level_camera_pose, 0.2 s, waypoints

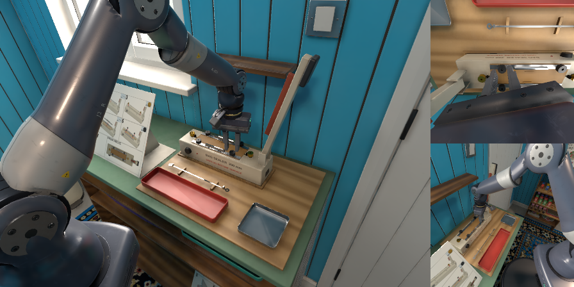R 26 480 637, -1 100 0, -96 -1 30, 24. Base. Camera 600, -3 59 81, 100 6 0
R507620409499600500404499530024 B500500500

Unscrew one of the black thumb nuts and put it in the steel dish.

R507622409500600501404500529024
